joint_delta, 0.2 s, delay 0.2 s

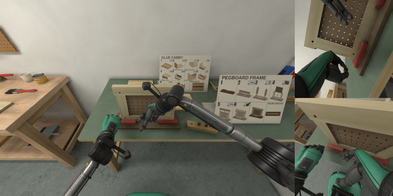R joints 44 33 -52 115 -122 80 -102, 388 26 146, -42 53 -73, 88 5 -47, 67, tips 15 6 124, 24 88 126, 7 88 126, -10 40 66, -21 39 60. L joints -17 22 -22 129 -39 -48 18, 435 186 82, 56 41 -72, -82 38 -43, 3, tips 15 -33 124, 16 -59 126, 6 -44 64, -10 -41 57, -22 -41 52. Torso joints 342. Base. Head 0 39. Camera 102 0 558, 75 0 -66, 0 -100 0

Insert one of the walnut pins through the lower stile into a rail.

R500500500500500500500499t500500500i500500500m500501500r500500500l500500500 L574699550575827421317497t501492498i501509497m500499499r500498499l500500500 B500500500 E500500
